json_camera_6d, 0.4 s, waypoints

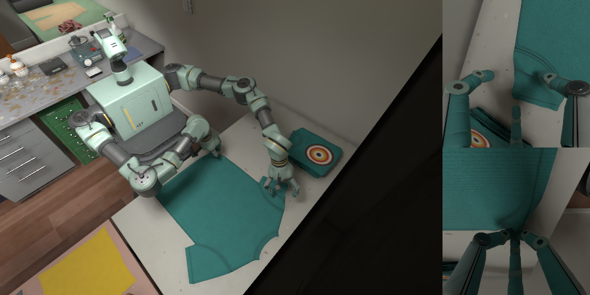R -23 12 1096, 29 40 87, -26 -84 48, 0, tips 0 -12 146, 3 3 148, -6 1 149. L 249 163 925, 25 74 63, -94 33 -1, 85, tips 0 51 147, 44 -25 147, -44 -25 146. Base. Camera 901, -6 -62 -78
{"right": {"position": [-0.023, 0.012, 1.096], "rotation": [-0.921, 0.363, 0.139, -0.260, -0.841, 0.475], "gripper": 0.000, "thumb": [0.000, -0.012, 0.146], "index": [0.003, 0.003, 0.148], "middle": [-0.006, 0.001, 0.149]}, "left": {"position": [0.249, 0.163, 0.925], "rotation": [0.221, 0.588, -0.778, -0.942, 0.334, -0.015], "gripper": 0.085, "thumb": [0.000, 0.051, 0.147], "index": [0.044, -0.025, 0.147], "middle": [-0.044, -0.025, 0.146]}, "base": [0.000, 0.000, 0.000]}

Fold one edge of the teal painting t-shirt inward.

{"right": {"position": [-0.023, 0.012, 1.096], "rotation": [-0.921, 0.364, 0.139, -0.260, -0.840, 0.475], "gripper": 0.051, "thumb": [0.000, 0.019, 0.125], "index": [-0.036, -0.020, 0.106], "middle": [0.036, -0.021, 0.105]}, "left": {"position": [0.250, 0.165, 0.923], "rotation": [0.199, 0.593, -0.781, -0.948, 0.318, -0.001], "gripper": 0.086, "thumb": [0.000, 0.051, 0.147], "index": [0.044, -0.025, 0.147], "middle": [-0.045, -0.026, 0.146]}, "base": [0.000, 0.000, 0.000]}
